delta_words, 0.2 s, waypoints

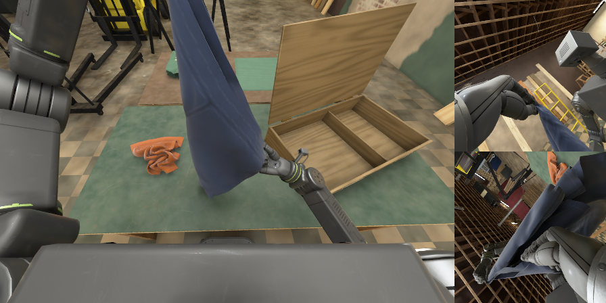R 85 311 234, -42 -90 12, -87 44 24, 0, tips 13 41 104, 20 38 104, 5 42 106, -8 36 47, -18 35 43. L -52 17 264, 65 61 -46, -50 80 35, 0, tips 12 -33 105, 18 -43 106, 3 -42 107, -10 -38 102, -23 -39 92. Base. Head 0 56. Camera 678, 0 83 56, 100 0 0

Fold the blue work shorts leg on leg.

R right 0t508542467i492480488m496475481r500500500l500499501 L up 1t510454465i496526484m503517489r500500500l500499500 B500500500
